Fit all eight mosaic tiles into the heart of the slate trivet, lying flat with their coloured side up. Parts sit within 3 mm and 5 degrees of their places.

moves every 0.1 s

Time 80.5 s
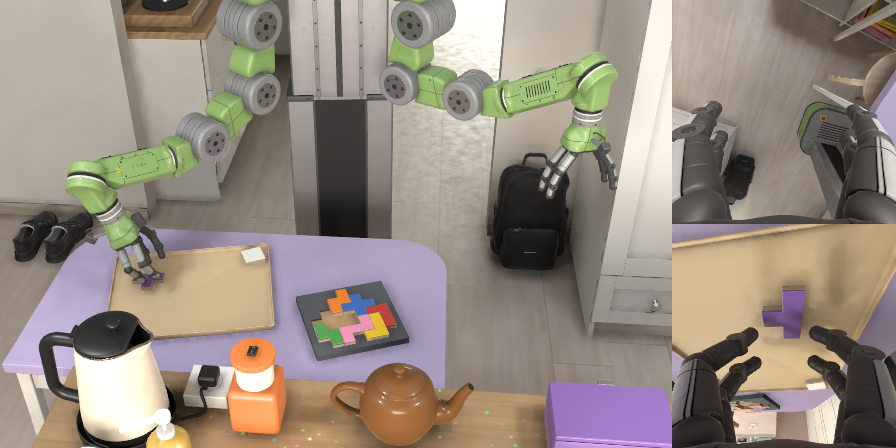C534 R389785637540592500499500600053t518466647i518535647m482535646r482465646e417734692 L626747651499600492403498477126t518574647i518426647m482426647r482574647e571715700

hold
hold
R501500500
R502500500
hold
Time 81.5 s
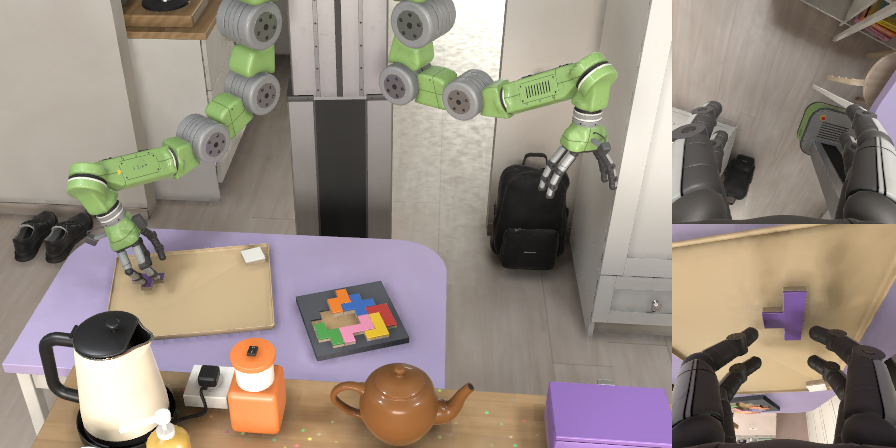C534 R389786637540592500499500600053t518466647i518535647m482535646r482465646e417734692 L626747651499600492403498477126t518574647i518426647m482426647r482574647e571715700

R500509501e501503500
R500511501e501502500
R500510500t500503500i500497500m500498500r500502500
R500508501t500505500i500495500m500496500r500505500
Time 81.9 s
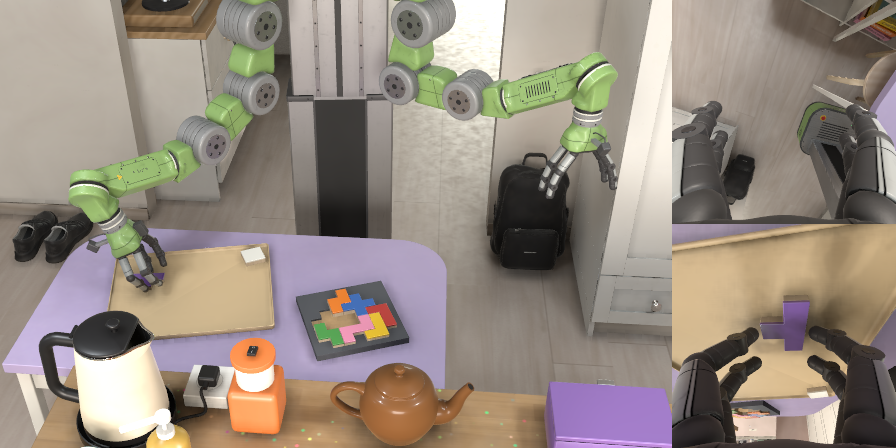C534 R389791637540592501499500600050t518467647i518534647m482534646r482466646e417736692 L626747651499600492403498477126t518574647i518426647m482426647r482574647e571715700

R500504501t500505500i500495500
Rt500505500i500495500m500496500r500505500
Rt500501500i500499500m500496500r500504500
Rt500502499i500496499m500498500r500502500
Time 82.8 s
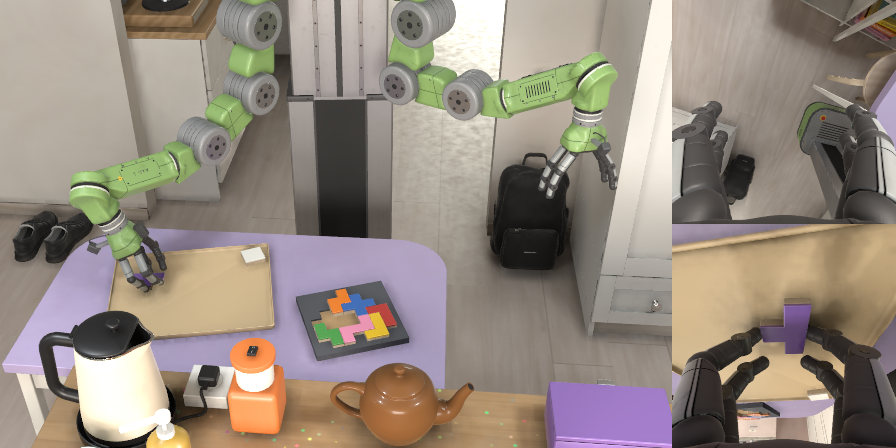C534 R389791637540592500499500600044t518471646i518530647m482527646r482474646e418737693 L626747651499600492403498477126t518574647i518426647m482426647r482574647e571715700

R500494500
R501487500
R504481499500501500500
R513479496500505500500
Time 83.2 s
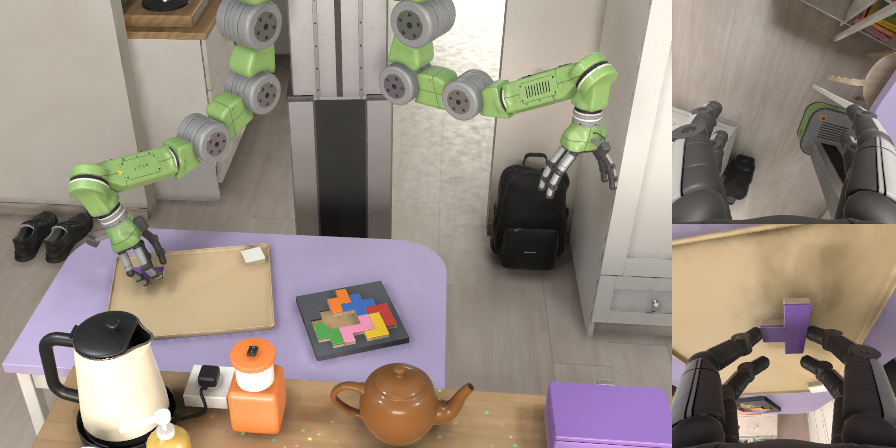C534 R390786636540592500501500600044t518471646i518531647m482526646r482475646e418734693 L626747651499600492403498477126t518574647i518426647m482426647r482574647e571715700

R524483491500509500500
R538489485500515500500e521505508
R550495480500520500500e526513511
R558499477500523500500
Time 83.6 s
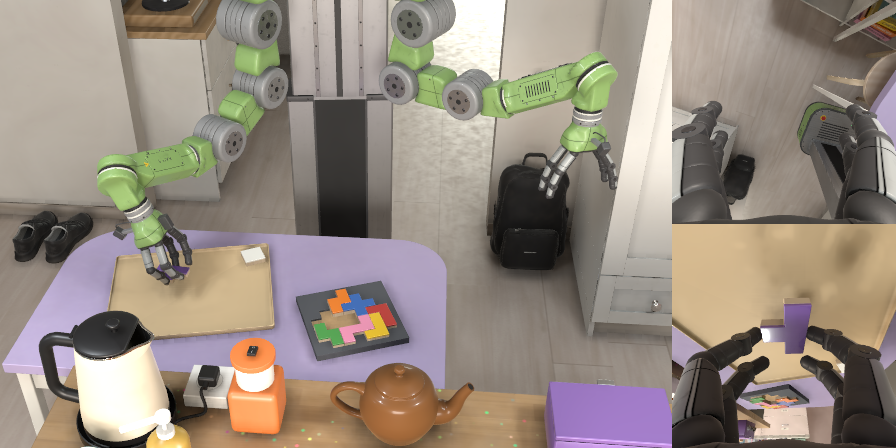C534 R408782629537592491524500597044t518471646i518531647m482526646r482475646e427737696 L626747651499600492403498477126t518574647i518426647m482426647r482574647e571715700

R561500475500524499500
R562499474499525499500
R563500475499525499500
R563499475499525499500
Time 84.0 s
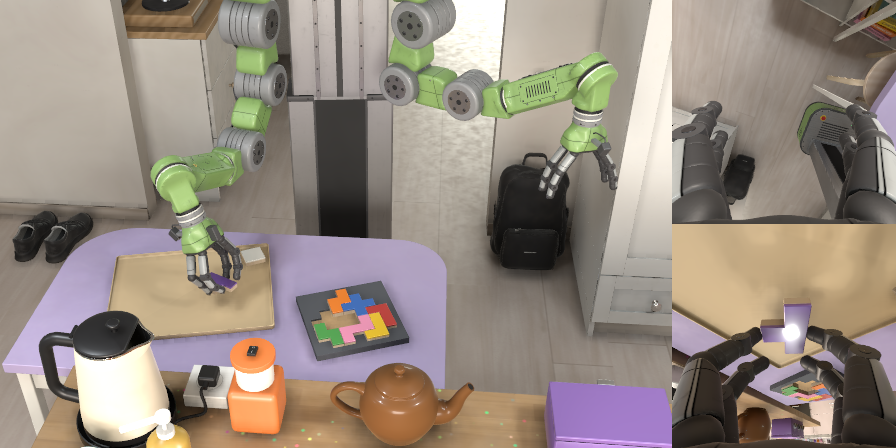C534 R434782617532592478557500582044t518471646i518531647m482526646r482475646e438747700 L626747651499600492403498477126t518574647i518426647m482426647r482574647e571715700

R563499474500525499500
R563499474500525499500
R563500474499525499500
R562499474499525499500
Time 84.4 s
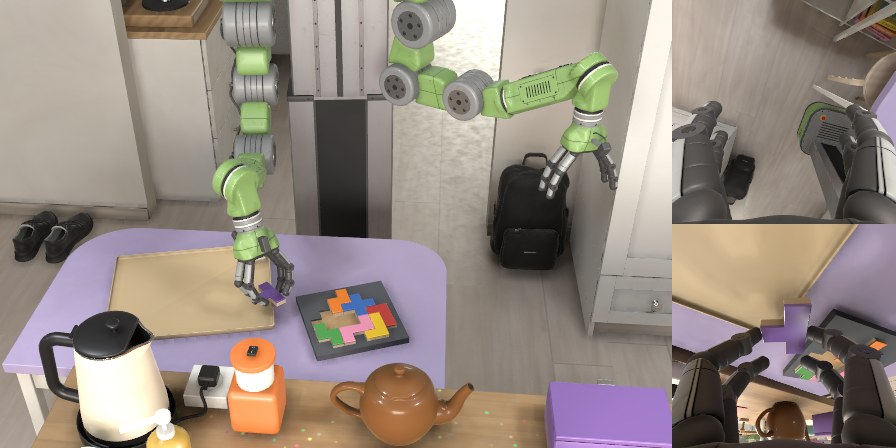C534 R461782606522592468583500556044t518471646i518531647m482526646r482475646e446750699 L626747651499600492403498477126t518574647i518426647m482426647r482574647e571715700

R561499475499524500500
R555501477499522500500
R547503480499519499500
R532505486499513499500
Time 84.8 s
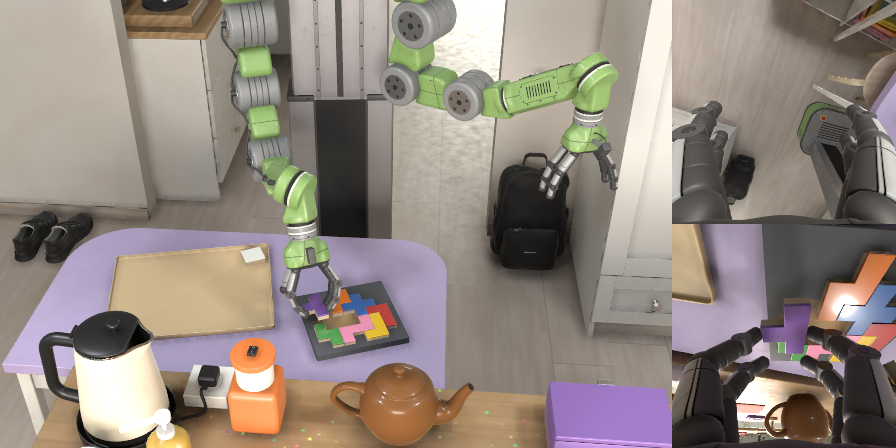C534 R483783596512592462596500529044t518471646i518531647m482526646r482475646e455749691 L626747651499600492403498477126t518574647i518426647m482426647r482574647e571715700

R519507491499508500500
R508506496
R501503499
hold
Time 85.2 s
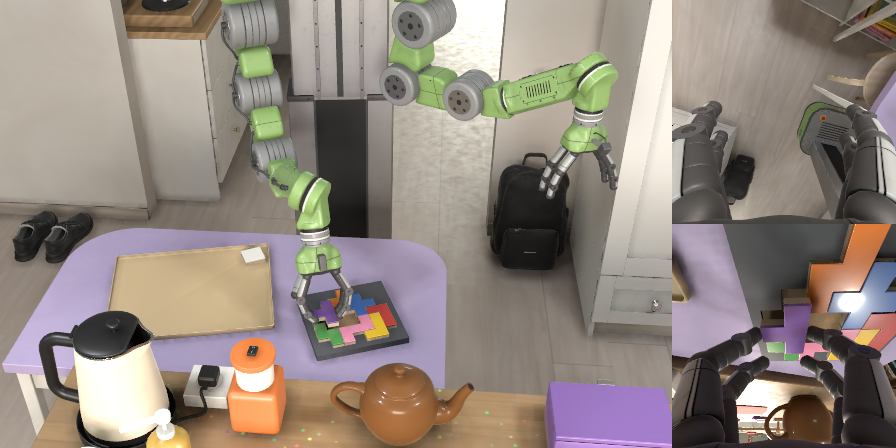C534 R486785594509592461597500525044t518471646i518531647m482526646r482475646e458748689 L626747651499600492403498477126t518574647i518426647m482426647r482574647e571715700

R499500501
hold
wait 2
R498500501
R498502501
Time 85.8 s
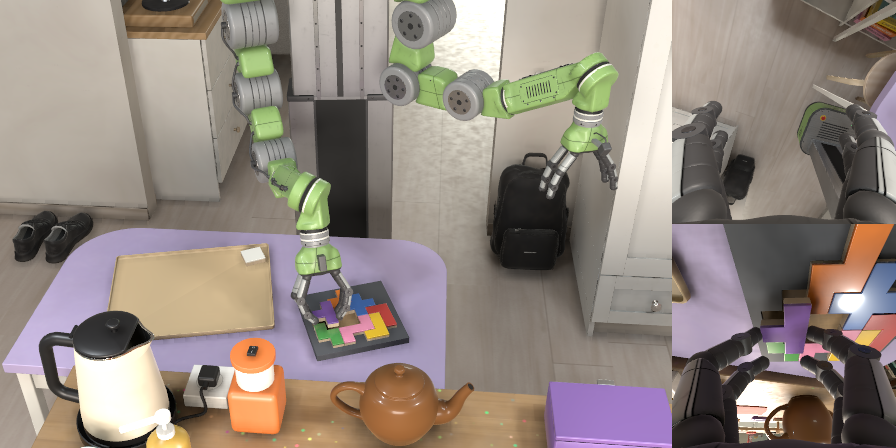C534 R486786594510592461597500525044t518471646i518531647m482526646r482475646e458748689 L626747651499600492403498477126t518574647i518426647m482426647r482574647e571715700

R498503501499500500500
R499503501
hold
hold
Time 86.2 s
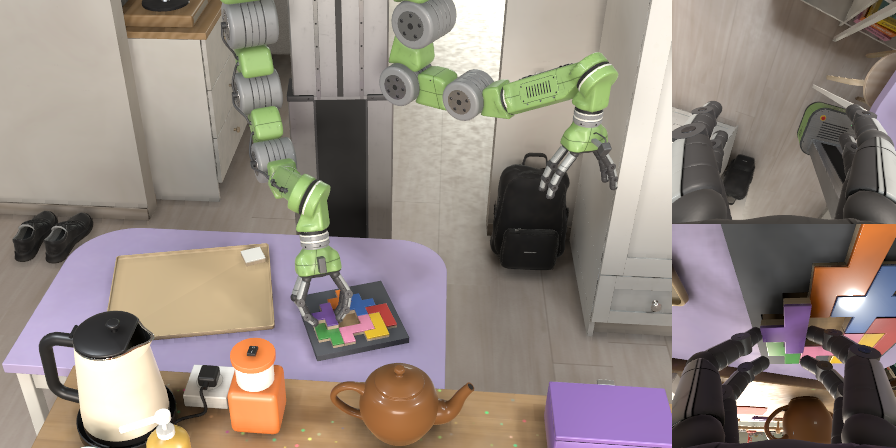C534 R486787594509591461597501525044t518471646i518531647m482526646r482475646e457749690 L626747651499600492403498477126t518574647i518426647m482426647r482574647e571715700

hold
hold
hold
R498499501
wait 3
R499500501
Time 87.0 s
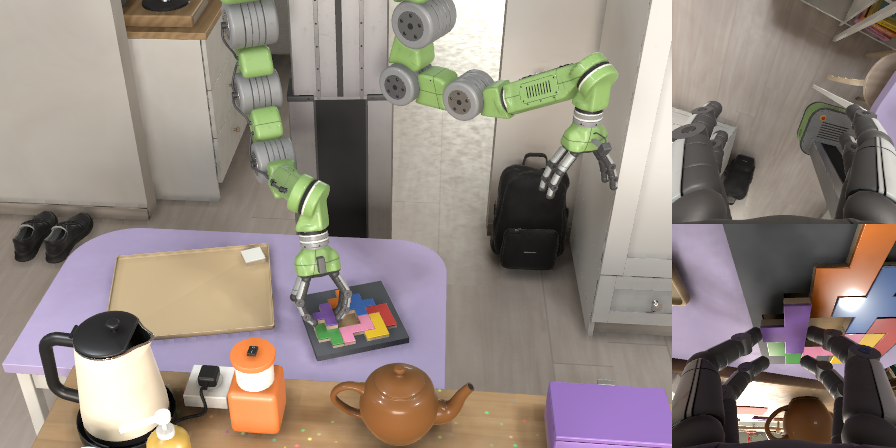C534 R486787594509591461597501525044t518471646i518531647m482526646r482475646e457749690 L626747651499600492403498477126t518574647i518426647m482426647r482574647e571715700

R500501501
R500502501
R500503501
R499503501
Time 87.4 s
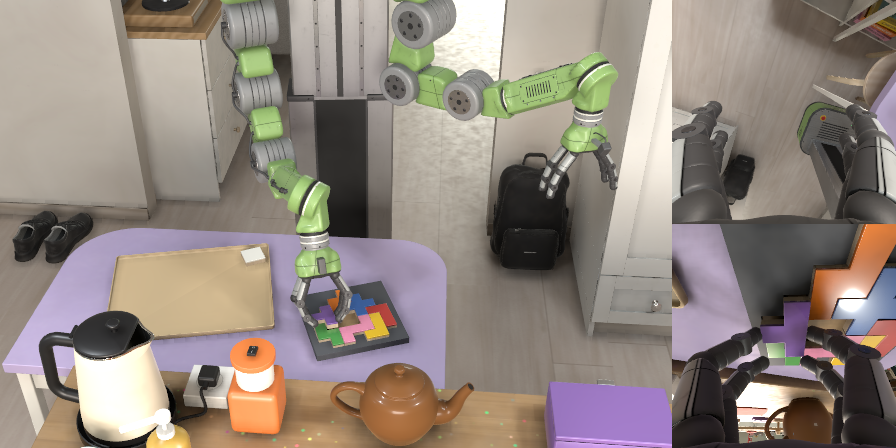C534 R486788594509591461597501525044t518471646i518531647m482526646r482475646e457749690 L626747651499600492403498477126t518574647i518426647m482426647r482574647e571715700

R499503501t500502500i500496499
Rt500501500i500498500
Rt500499500i500501500m500501500r500499500
Rt500499500m500502500r500498500
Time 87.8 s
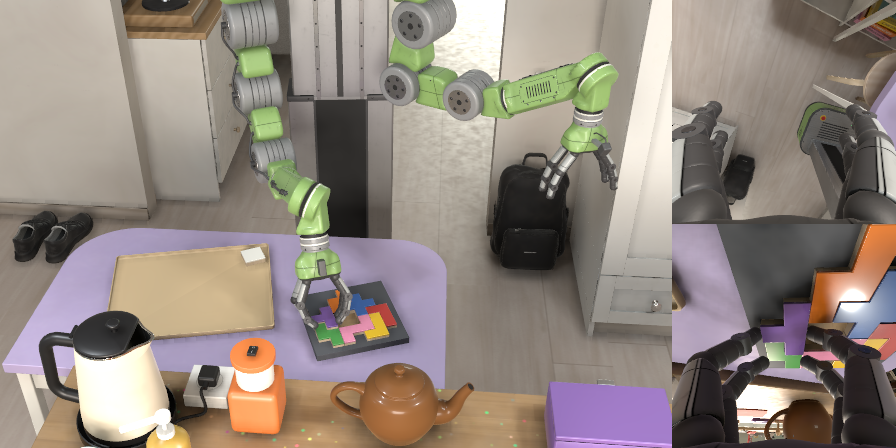C534 R486789594509591461597501525045t518470647i518531647m482526646r482475646e457749691 L626747651499600492403498477126t518574647i518426647m482426647r482574647e571715700

Rt500498500i500502500m500503500r500497500
Rt500497500i500503500m500503500r500497500
Rt500494500i500506500m500507500r500491500
Rt500496500i500503500m500507500
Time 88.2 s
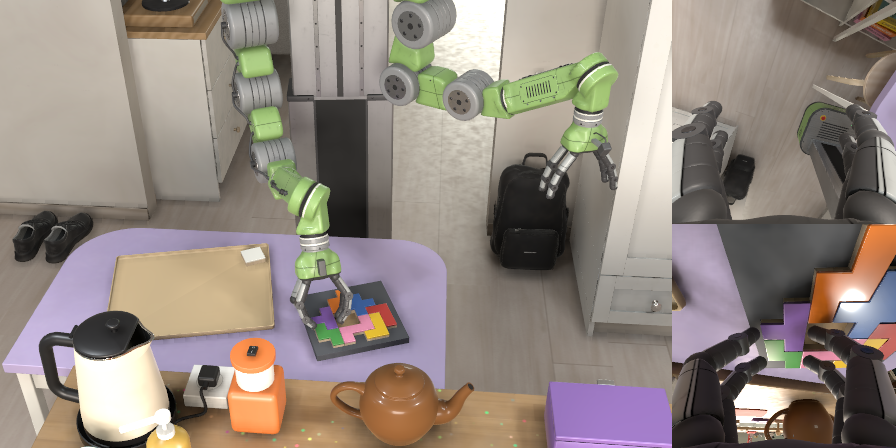C534 R486789594509591461597501525052t518466647i518534647m482531646r482470646e457749691 L626747651499600492403498477126t518574647i518426647m482426647r482574647e571715700

hold
hold
hold
hold
R499497501
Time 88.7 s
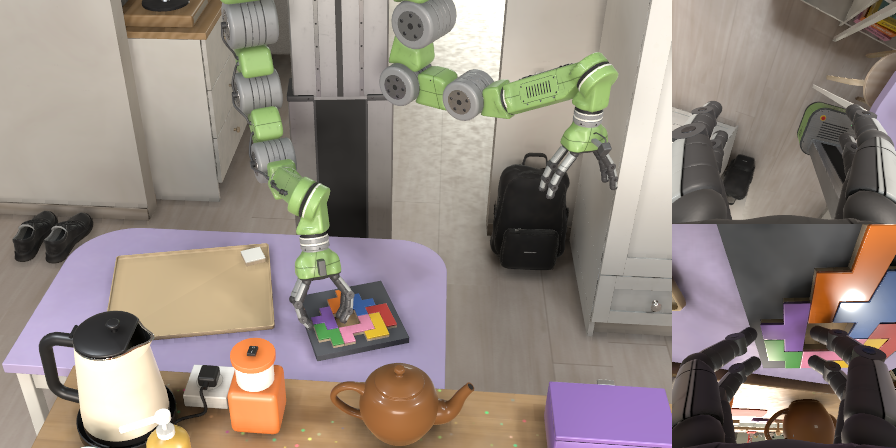C534 R486789594509591461597501525055t518464647i518536647m482536646r482464646e457749691 L626747651499600492403498477126t518574647i518426647m482426647r482574647e571715700

R499495501
R499491500
R499488501
R500489501
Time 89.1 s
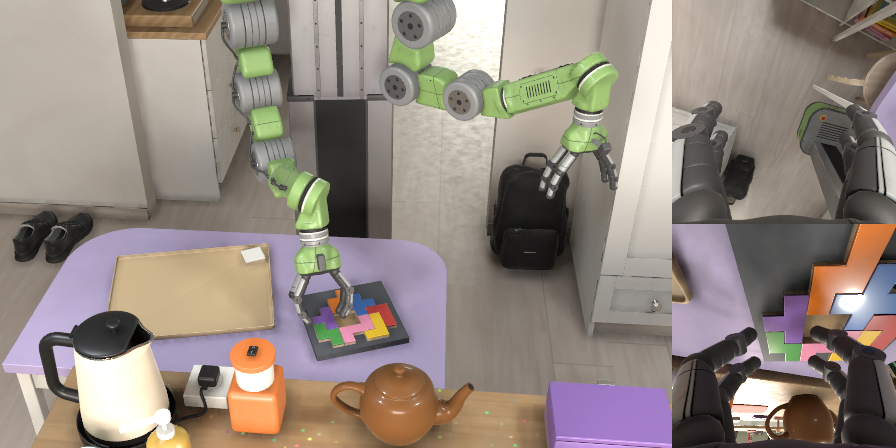C534 R486785594509591461597501525055t518464647i518536647m482536646r482464646e457749690 L626747651499600492403498477126t518574647i518426647m482426647r482574647e571715700

R500493501
R499496501
hold
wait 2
Rt500498500i500502500m500502501r500498501
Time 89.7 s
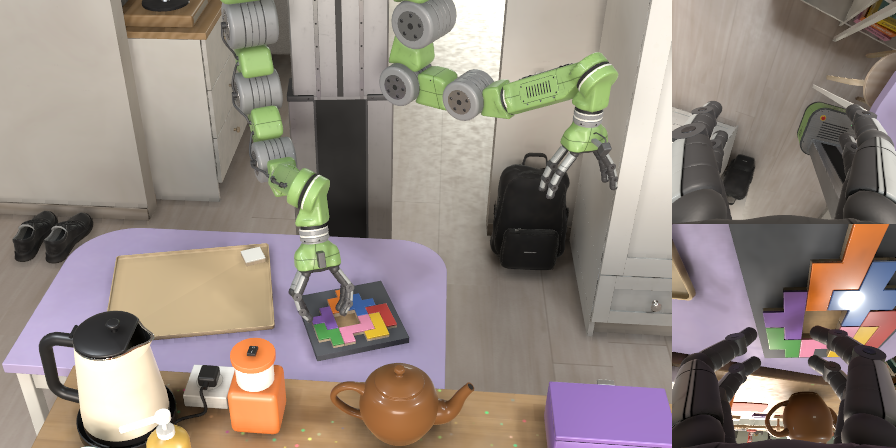C534 R486784594509591461597501525055t518464647i518536647m482536646r482464646e457748690 L626747651499600492403498477126t518574647i518426647m482426647r482574647e571715700

Rt500489503i500511502m500511503r500489503
Rt500476503i500525503m500524503r500475503
Rt500471500i500531500m500532500r500472500
Rt500477498i500527497m500527497r500473497
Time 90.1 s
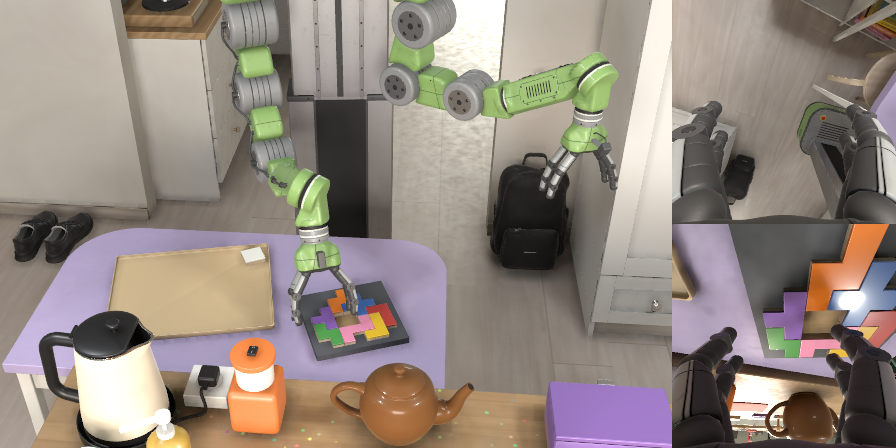C534 R486784594509591461597501525111t518437649i518563649m482564649r482438649e457748690 L626747651499600492403498477126t518574647i518426647m482426647r482574647e571715700

Rt500487498i500515497r500484497
Rt500491498
hold
Rt500498499
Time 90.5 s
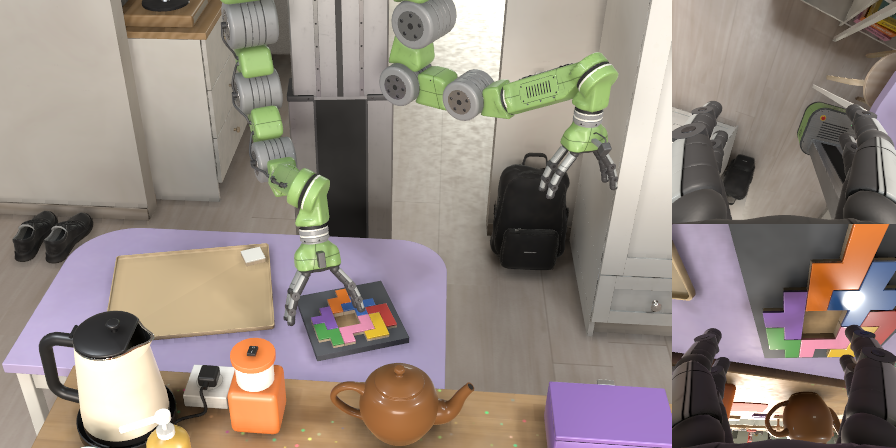C534 R486784594509591461597501525126t518425647i518574647m482574646r482427647e457748690 L626747651499600492403498477126t518574647i518426647m482426647r482574647e571715700

R499499501500501500500t500511500i500495500m500494500r500505500
R498498503t500513500i500489500m500488500r500511500
R494497508501505500500t500511500i500489500m500488500r500511500
R489497515503510499500t500507499i500490499m500489499r500510499
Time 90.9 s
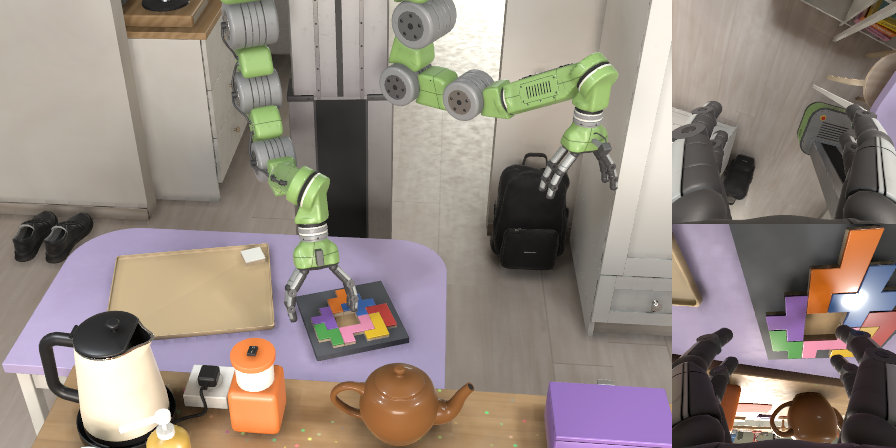C534 R484783596507592461598500520107t518439647i518562647m482561647r482438647e457749691 L626747651499600492403498477126t518574647i518426647m482426647r482574647e571715700

R483497523504515499500t500506500i500490500m500489500r500510500
R477498531505520499500t500505500i500489500m500488500r500511500
R473499536505524499500t500506500i500489500m500487500r500511500
R471499538504526500500t500507500i500489499m500488496r500511499
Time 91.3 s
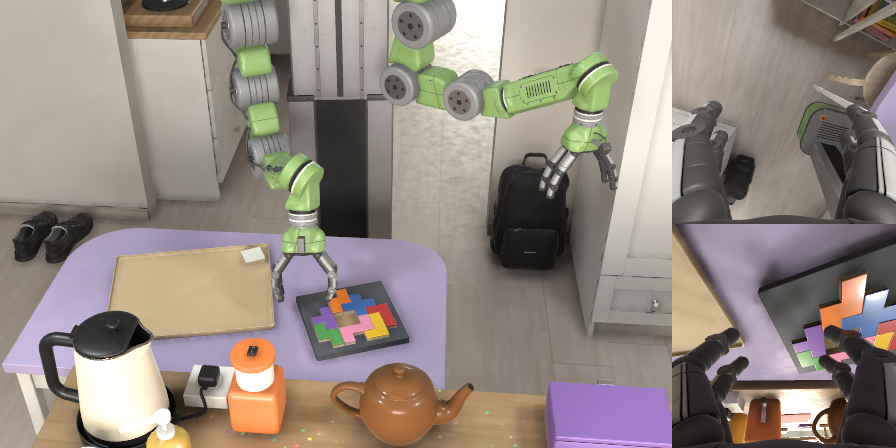C534 R475783610498594466599498490086t518446647i518549647m482546646r482451647e455751698 L626747651499600492403498477126t518574647i518426647m482426647r482574647e571715700

R471500539504527500500t500508500i500489494m500488490r500511494
R471500540504527500500t500508500i500488488m500489486r500512488
R471500539503527501500t500508497i500491489m500496493r500509489
R470500539502527502500t500509493i500496493m500497495r500504493
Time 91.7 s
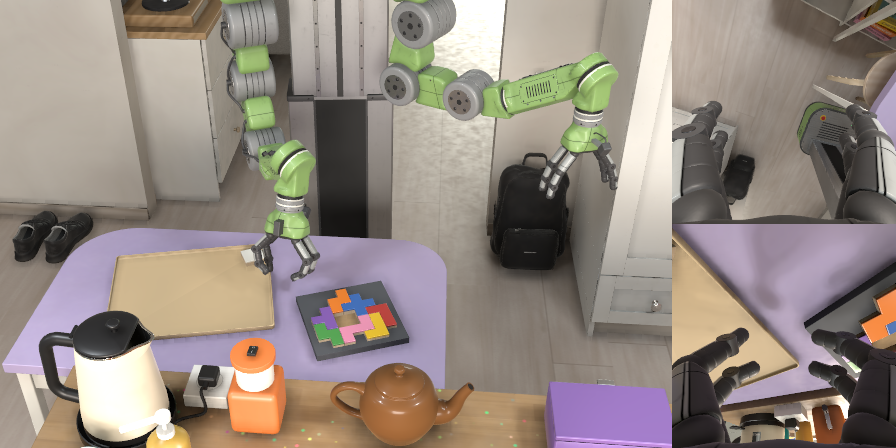C534 R462783626486595473588499452061t518457645i518534635m482534634r482466635e451752710 L626747651499600492403498477126t518574647i518426647m482426647r482574647e571715700

R470500540501528502500t500509490i500498496m500499498r500502496
R470500540500528502500t500505493i500499497r500501497
R470501540499527503500t500503494
R471500539498527504500t500503495
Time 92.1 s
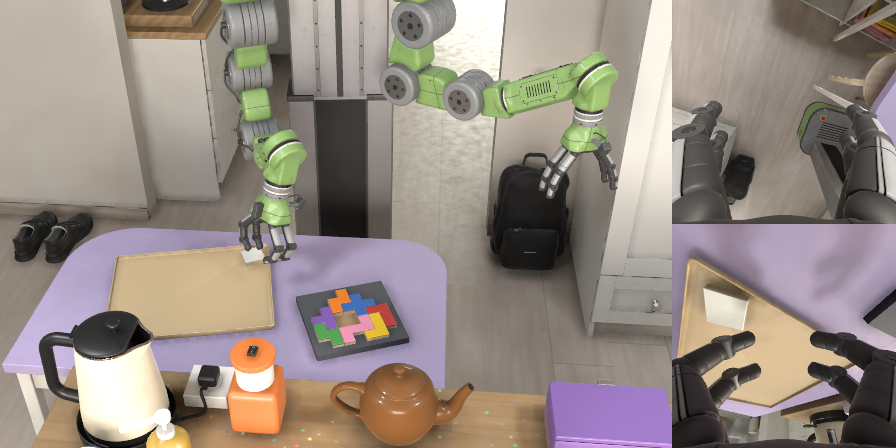C534 R451783641476595479566501425052t518464636i518533632m482533632r482467632e447753723 L626747651499600492403498477126t518574647i518426647m482426647r482574647e571715700

R473501536498525504500t500502500i500497499m500497499r500503499
R476504532498522504500
R480507525498517503500t500501498i500501500m500501500r500499500
R487509517499511502500t500501497
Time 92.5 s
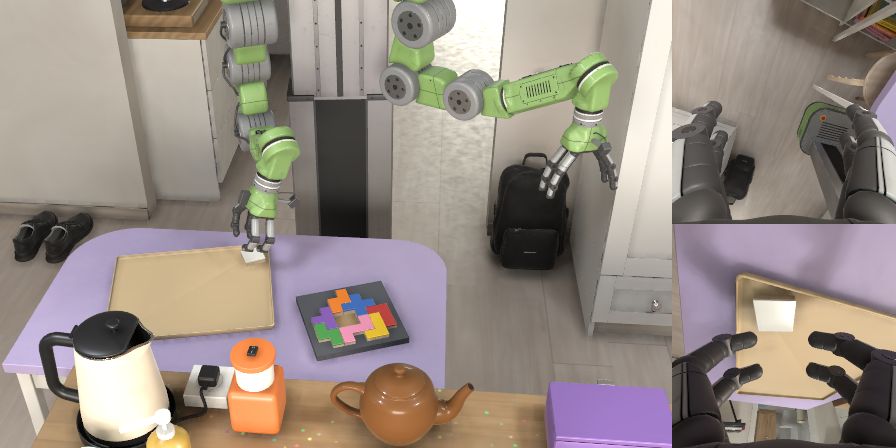C534 R441784655465593485538500407048t518467634i518532631m482532632r482468631e444753734 L626747651499600492403498477126t518574647i518426647m482426647r482574647e571715700

R493509509500506502500i500502501r500498501
R497506504m500501500
R499503502500501500500
R499501501
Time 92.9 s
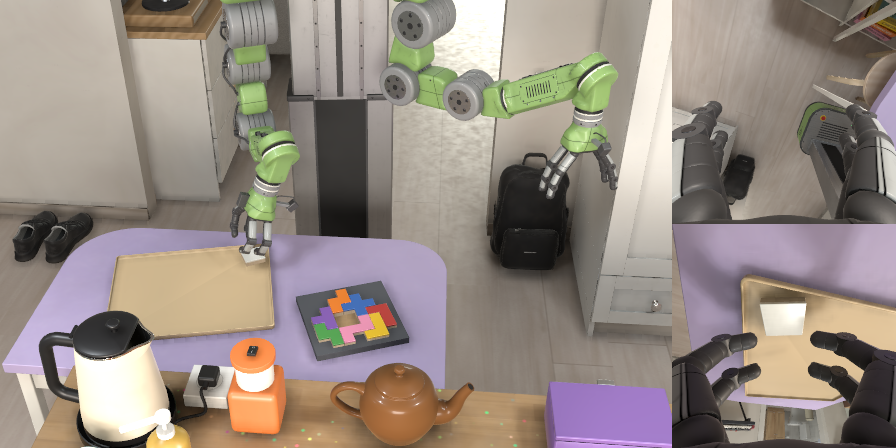C534 R440787657463592487534500406050t518467632i518533632m482533632r482467632e443753736 L626747651499600492403498477126t518574647i518426647m482426647r482574647e571715700

hold
hold
hold
R500501501
R500503501
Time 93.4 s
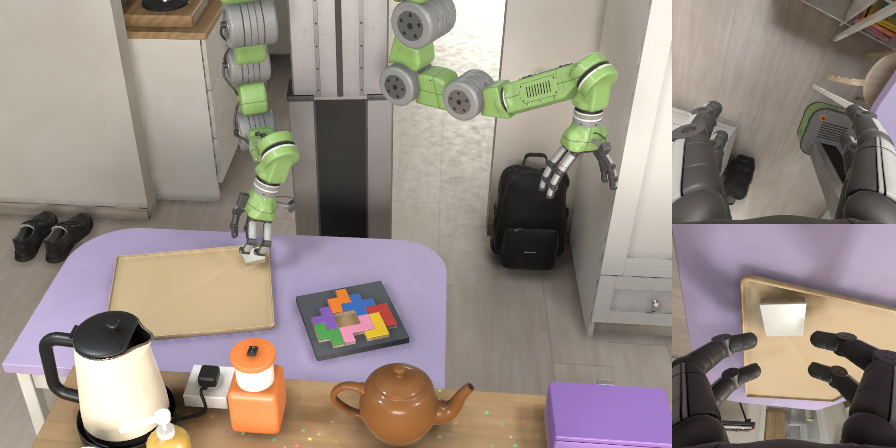C534 R440787657463592487534500406050t518467632i518533632m482533632r482467632e443753736 L626747651499600492403498477126t518574647i518426647m482426647r482574647e571715700

R500507501
R500510500499499500500
R499512500
R499511501t500503498i500497498m500497498r500503498
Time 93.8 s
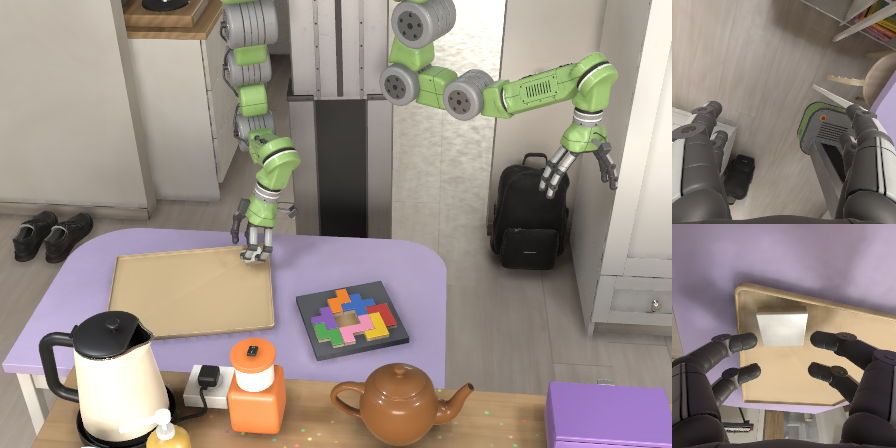C534 R440791657463592486535500406050t518467632i518533632m482533632r482467632e443755737 L626747651499600492403498477126t518574647i518426647m482426647r482574647e571715700

R499508501t500508498i500492498m500492498r500508498
R500505501t500500499i500499500m500499500r500501500
R499502501t500504498i500493498m500493498r500507498
Rt500505499i500492498m500492498r500508498
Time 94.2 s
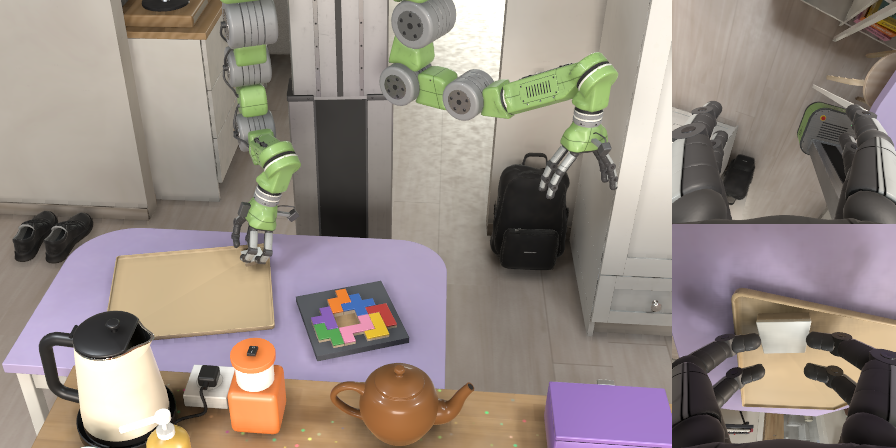C534 R440793657463592486535500406041t518471630i518528631m482527630r482473630e443755737 L626747651499600492403498477126t518574647i518426647m482426647r482574647e571715700

Ri500493498m500493498r500507498
Rt500505499i500492498m500496499r500504499
Rt500506498i500491497m500497499r500502499
Rr500502499
hold
R499498501
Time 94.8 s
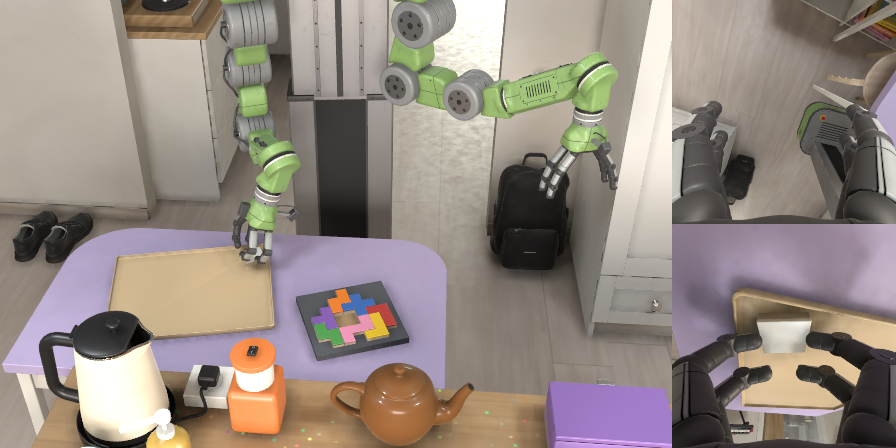C534 R440793657463592486535500406040t518472631i518529631m482520628r482480628e443755737 L626747651499600492403498477126t518574647i518426647m482426647r482574647e571715700

R500494500
R501487499500499500500
R504481496500497500500
R513480487500491500500
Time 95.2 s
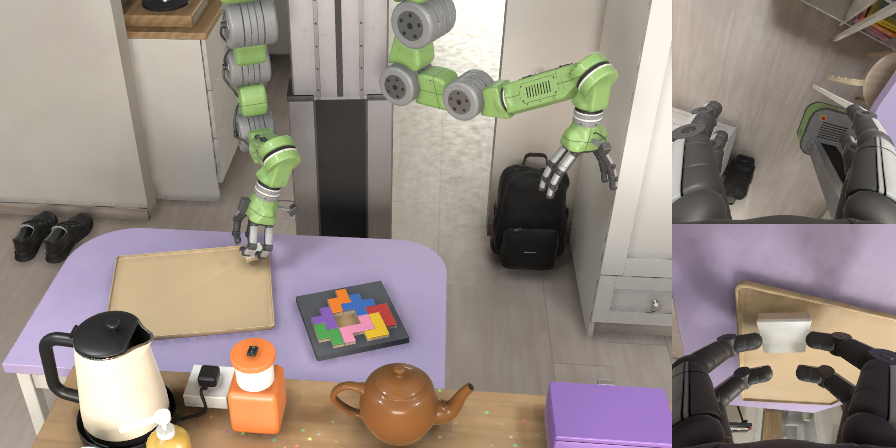C534 R441788656464592485537500407040t518472631i518529631m482520628r482480628e443754736 L626747651499600492403498477126t518574647i518426647m482426647r482574647e571715700

R523483476500483500500
R533489465500475500500
R540495457500469500500
R545498453500467499500
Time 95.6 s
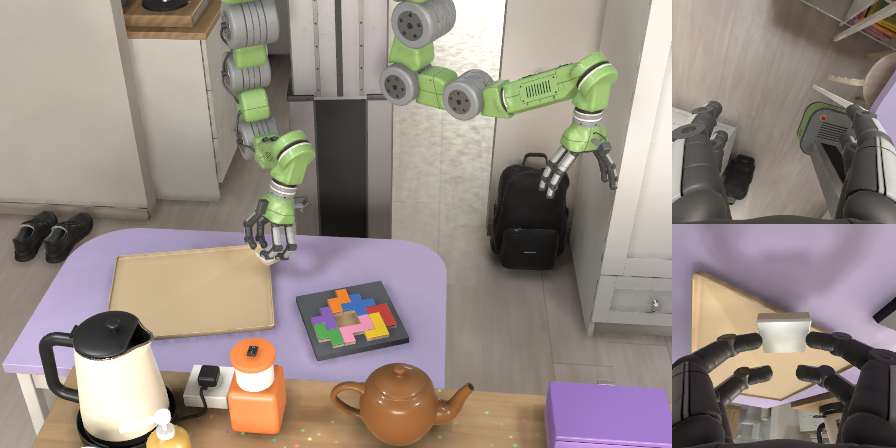C534 R454784641470592475565501424040t518472631i518529631m482520628r482480628e446754724 L626747651499600492403498477126t518574647i518426647m482426647r482574647e571715700

R546499452500466499500
R545499451499466499500
R545499451499466499500
R545499452499466499500
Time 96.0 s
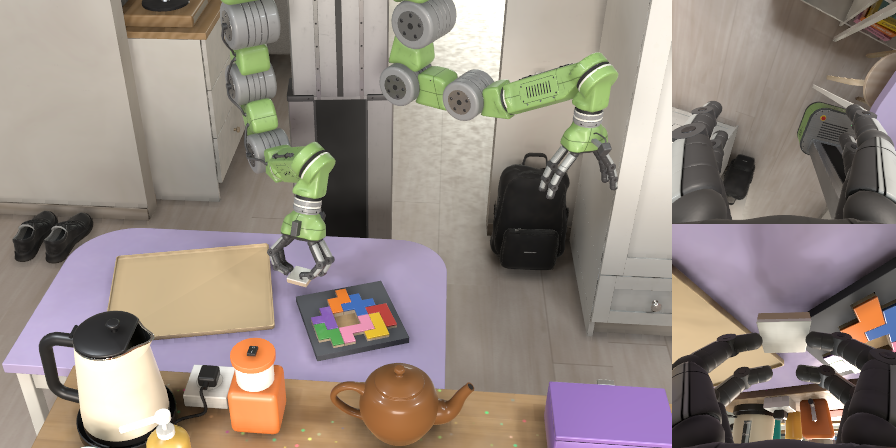C534 R474784620485592464593501464040t518472631i518529631m482520628r482480628e454754708 L626747651499600492403498477126t518574647i518426647m482426647r482574647e571715700

R545499452499465499500
R543500453499467498500
R539502457499470498500
R529505467499477499500
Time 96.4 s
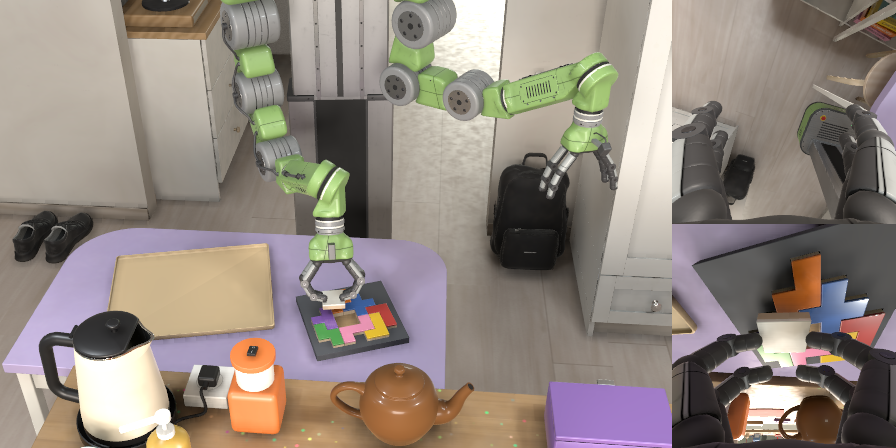C534 R493784600504592462599501511040t518472631i518529631m482520628r482480628e461749691 L626747651499600492403498477126t518574647i518426647m482426647r482574647e571715700

R519507479499485499500
R509506491499492499500
R502503498
R499501501500499499500
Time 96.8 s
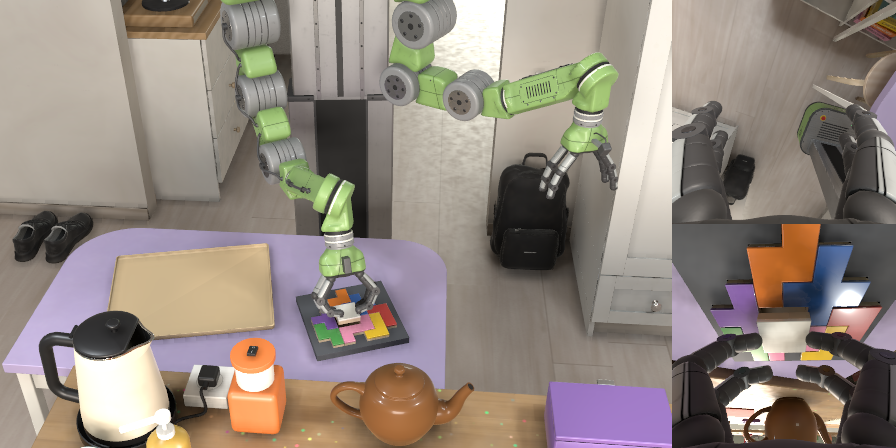C534 R498787594509592462597501525040t518472631i518529631m482520628r482480628e463748687 L626747651499600492403498477126t518574647i518426647m482426647r482574647e571715700

R499500501500500499500
hold
hold
hold
R498500500499500499500
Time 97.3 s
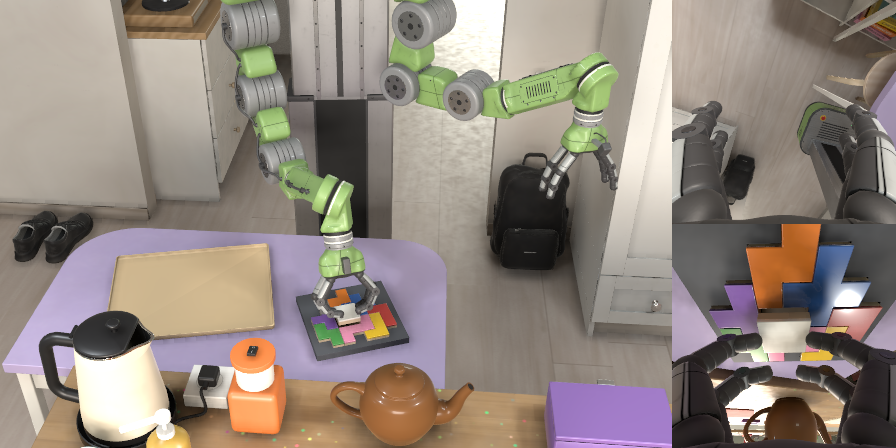C534 R498787594510592462597500525040t518472631i518529631m482520628r482480628e462748687 L626747651499600492403498477126t518574647i518426647m482426647r482574647e571715700

R498502500
R499504501
R499503501
R499502501
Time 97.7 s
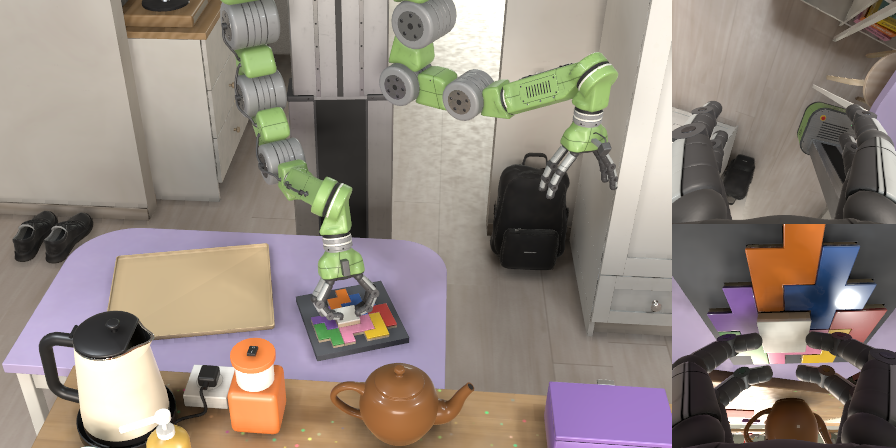C534 R498789594511592462597499525040t518472631i518529631m482520628r482480628e462748687 L626747651499600492403498477126t518574647i518426647m482426647r482574647e571715700

hold
hold
hold
R499500501
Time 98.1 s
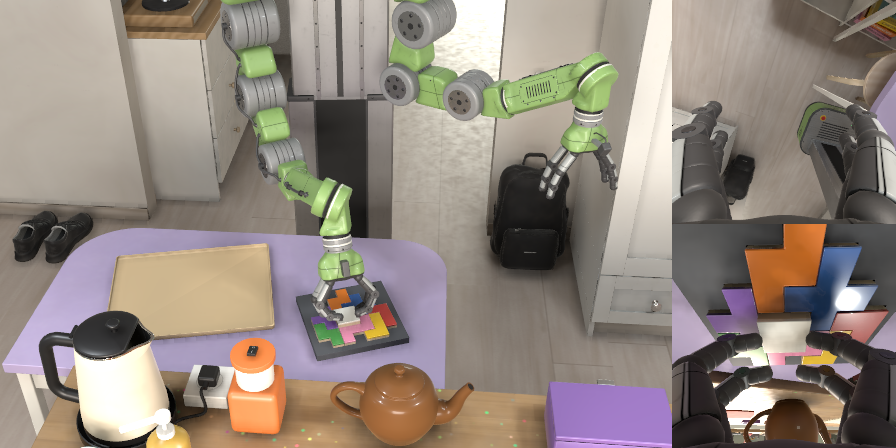C534 R498789594511592462597499525040t518472631i518529631m482520628r482480628e462748687 L626747651499600492403498477126t518574647i518426647m482426647r482574647e571715700

R499502502
R499503502
R500502501
Rt500504498i500493498
